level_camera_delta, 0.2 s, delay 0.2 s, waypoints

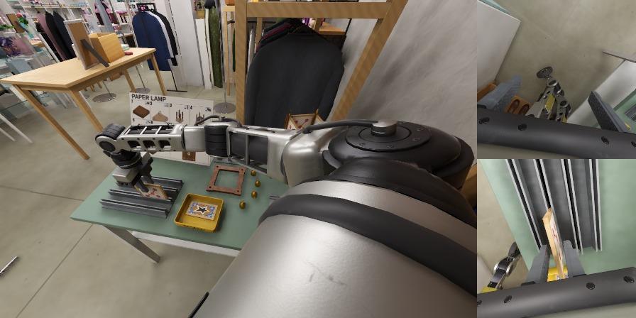R -324 465 334, 0 100 0, 16 0 99, 24. L -410 243 -259, 0 100 0, -20 0 98, 110. Base. Head -50 45. Camera 574, 0 71 71, 100 0 0

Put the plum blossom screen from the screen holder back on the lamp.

R500500500501500500476 L500500500 B500500500 E501500
